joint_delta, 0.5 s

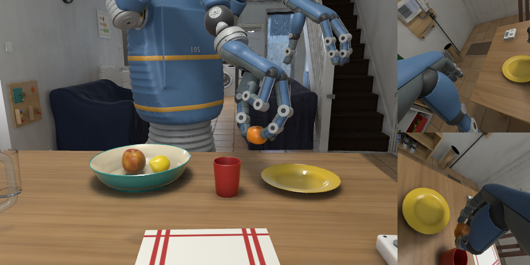R joints 126 -10 -14 97 -30 14 21, 805 -344 907, 10 -27 -96, 98 20 4, 36, tips 26 43 198, 42 104 200, 11 104 199, -19 69 90. L joints 141 6 35 106 92 35 -88, 700 48 1070, 0 0 -100, -100 0 0, 154, tips 26 17 196, 37 -167 198, 7 -168 200, -22 -169 194. Torso joints 280. Camera 1300 -939 1086, -75 62 -24, 64 77 -2

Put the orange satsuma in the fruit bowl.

R580698505611344538461485t501509498i499494498m500497499r500499500 L500499500499501501500500 T499
